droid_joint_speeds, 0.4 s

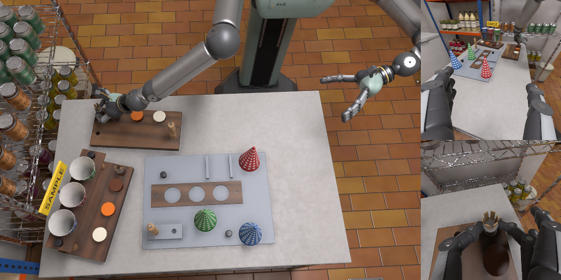R joints 105 4 128 91 -2 17 -9, 426 -742 73, -21 -74 -64, -97 22 7, 21, tips 0 -21 144, 23 77 145, 0 18 146, -23 79 145. L joints 37 51 -16 124 -62 11 158, 512 83 260, 29 -90 -34, -96 -27 -9, 126, tips 0 76 145, 23 -74 147, 0 -74 147, -23 -74 147. Torso joints 710. Base. Camera 1062 -355 1255, -39 2 -92, 4 100 1

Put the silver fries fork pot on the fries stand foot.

[-0.02, 0.01, 0.01, 0.00, 0.01, -0.05, 0.01, 0.95, 0.000, 0.000, 0.000, 0.000, 0.000, 0.000, 0.000, 0.000, 0.000, 0.000, 0.000, 0.000, 0.00, 0.00, 0.00, 0.00, 0.00, 0.00, 0.00, 0.00, 0.000, 0.000, 0.000, 0.000, 0.000, 0.000, 0.000, 0.000, 0.000, 0.000, 0.000, 0.000, 0.000, 0.000, 0.000, 0.000]
